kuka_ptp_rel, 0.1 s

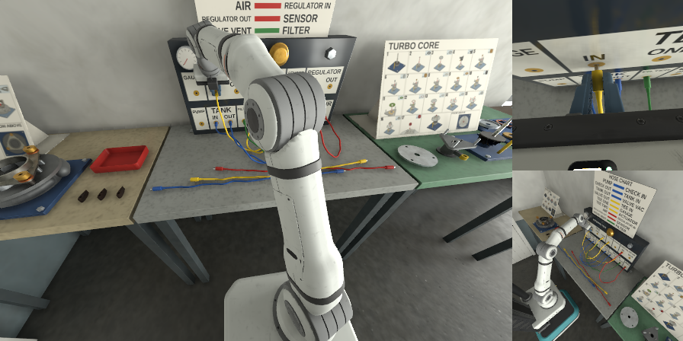R joints -21 23 65 -15 58 25, 718 197 1039, 60 0 -80, 0 -100 0, 13. Torso joints 242. Base. Camera 5 138 1278, 72 -10 -69, -14 -99 0

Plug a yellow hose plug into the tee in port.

PTP_REL {A1 0.16, A2 0.63, A3 -0.88, A4 0.16, A5 0.23, A6 -0.26}
GRIP(0.0)
